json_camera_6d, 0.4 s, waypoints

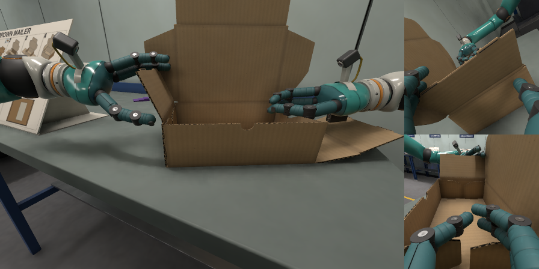R 148 -55 331, -99 11 12, 5 -48 88, 1, tips 0 -6 141, 12 8 144, -12 15 145. L -85 -84 301, 100 9 0, -8 87 -49, 120, tips 0 68 146, 12 -67 147, -12 -72 146. Base. Head 4 22. Camera 152, 0 -93 -38
{"right": {"position": [0.148, -0.055, 0.331], "rotation": [-0.157, -0.872, -0.465, 0.050, -0.477, 0.878], "gripper": 0.001, "thumb": [0.000, -0.006, 0.141], "index": [0.012, 0.008, 0.144], "middle": [-0.012, 0.015, 0.145]}, "left": {"position": [-0.085, -0.084, 0.301], "rotation": [0.041, -0.490, -0.871, -0.075, 0.868, -0.491], "gripper": 0.120, "thumb": [0.000, 0.068, 0.146], "index": [0.012, -0.067, 0.147], "middle": [-0.012, -0.072, 0.146]}, "base": [0.000, 0.000, 0.000], "head": [0.062, 0.387]}

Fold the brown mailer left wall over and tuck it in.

{"right": {"position": [0.148, -0.040, 0.337], "rotation": [-0.157, -0.887, -0.433, 0.049, -0.445, 0.894], "gripper": 0.004, "thumb": [0.000, -0.012, 0.144], "index": [0.012, 0.012, 0.146], "middle": [-0.012, 0.014, 0.146]}, "left": {"position": [-0.083, -0.080, 0.297], "rotation": [0.040, -0.291, -0.956, -0.075, 0.953, -0.294], "gripper": 0.124, "thumb": [0.000, 0.072, 0.146], "index": [0.012, -0.071, 0.147], "middle": [-0.012, -0.067, 0.149]}, "base": [0.000, 0.000, 0.000], "head": [0.060, 0.384]}
